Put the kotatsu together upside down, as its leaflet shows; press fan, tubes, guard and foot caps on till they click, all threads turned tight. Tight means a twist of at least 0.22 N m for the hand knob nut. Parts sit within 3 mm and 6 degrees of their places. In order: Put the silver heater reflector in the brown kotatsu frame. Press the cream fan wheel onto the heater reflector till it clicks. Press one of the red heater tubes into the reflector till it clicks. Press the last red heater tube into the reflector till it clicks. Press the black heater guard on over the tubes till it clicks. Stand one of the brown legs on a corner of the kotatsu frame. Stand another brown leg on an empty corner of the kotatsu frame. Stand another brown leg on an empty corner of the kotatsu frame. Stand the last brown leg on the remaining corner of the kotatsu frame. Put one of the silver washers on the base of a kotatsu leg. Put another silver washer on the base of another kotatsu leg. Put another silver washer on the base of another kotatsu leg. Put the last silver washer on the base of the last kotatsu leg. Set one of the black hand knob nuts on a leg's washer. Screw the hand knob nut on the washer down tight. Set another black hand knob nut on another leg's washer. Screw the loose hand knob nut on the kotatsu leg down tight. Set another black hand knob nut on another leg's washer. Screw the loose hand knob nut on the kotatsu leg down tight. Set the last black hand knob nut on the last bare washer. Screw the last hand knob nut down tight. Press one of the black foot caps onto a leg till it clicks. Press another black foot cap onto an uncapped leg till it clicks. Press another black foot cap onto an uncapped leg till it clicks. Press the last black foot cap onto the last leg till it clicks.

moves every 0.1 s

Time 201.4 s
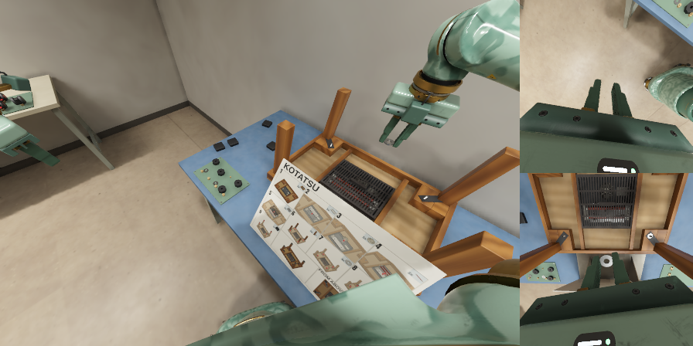C551 R588575330504600507581501441022e631537272 L378577317490598518586518453021e370537237 E485550

R572492504501513498500
R572492504501513498500
R573492504501513498500
R572491504501513498500
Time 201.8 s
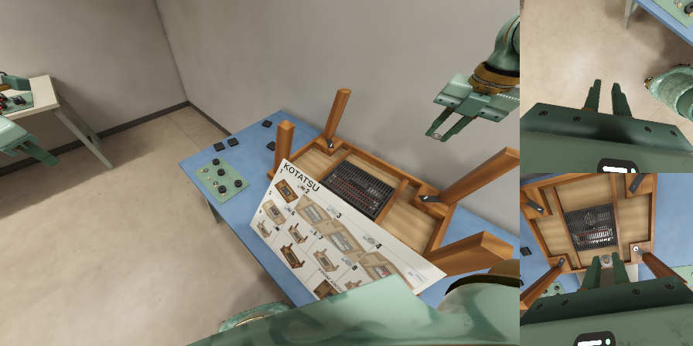C551 R617572332507599507569500427022e635540262 L378577317490598518586518453021e370537237 E485550

R572491504501513498500
R572492503501513498500
R571493503501512498500
R566500503501511497500
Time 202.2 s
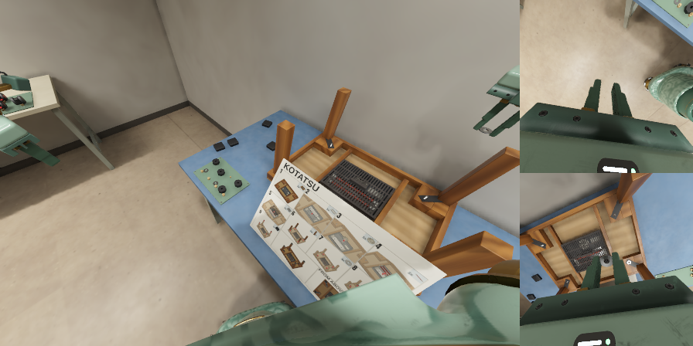C551 R647569333509599506554500416022e635539262 L378577317490598518586518453021e370537237 E485550

R557510503501510497500
R538525502501507498500
R521537501501504498500
R508545500
